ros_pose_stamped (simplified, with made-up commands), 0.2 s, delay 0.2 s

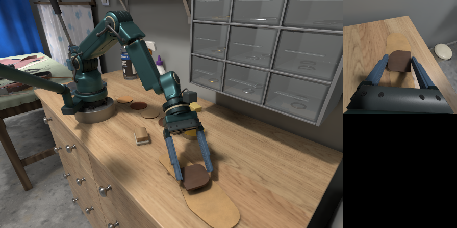R 356 -332 36, 27 -68 -69, -93 -36 0, 66. Camera 318 -689 381, -3 88 -48, 100 3 -1
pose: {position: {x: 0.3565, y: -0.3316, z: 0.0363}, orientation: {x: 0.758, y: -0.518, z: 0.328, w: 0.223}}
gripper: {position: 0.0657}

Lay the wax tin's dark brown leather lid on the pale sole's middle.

pose: {position: {x: 0.3565, y: -0.3335, z: 0.0215}, orientation: {x: 0.757, y: -0.518, z: 0.329, w: 0.224}}
gripper: {position: 0.0557}
